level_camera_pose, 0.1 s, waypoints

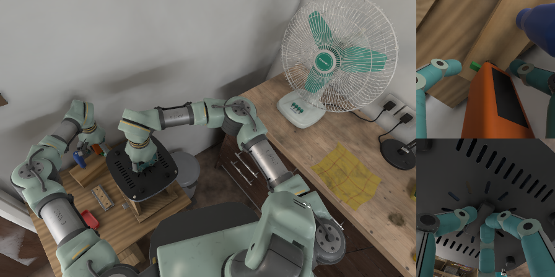R -119 778 385, 0 100 0, 61 0 -79, 8, tips 0 -20 145, 5 6 144, -6 6 143. L -335 928 519, 1 100 0, -92 1 -40, 65, tips 0 41 147, 35 -21 147, -35 -20 146. Base. Camera 1066, 11 83 54, 99 -13 0
R470695346500600500561500421008t500500500i500500500m500500500 L416732380501600500408501460065t500500500i500500500m500500500 B500500500

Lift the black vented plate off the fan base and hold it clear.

R470694346500600499561499421017t500525486i475481476m524484479 L416721380501600500408501460066i500501500m500499500
